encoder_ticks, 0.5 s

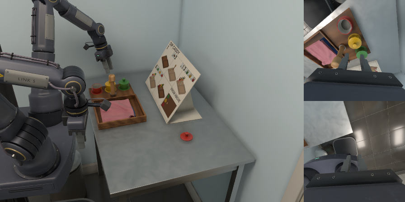R joints 25 -23 29 130 -9 71 10, 235 -228 272, 0 0 -100, -8 -100 0, 22. L joints 54 12 8 106 -1 43 -75, 349 478 155, 24 -11 -97, 45 89 1, 34. Torso joints 573. Base. Camera 325 -945 900, 15 81 -56, 99 -17 2
2334,1785,2378,3529,1941,2857,2158,22,2665,2184,2142,3256,2034,2536,1198,34,573,0,0,2048

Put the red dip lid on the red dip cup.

2334,1785,2377,3529,1942,2857,2157,22,2509,2143,2193,3260,1932,2591,1472,44,573,0,0,2048
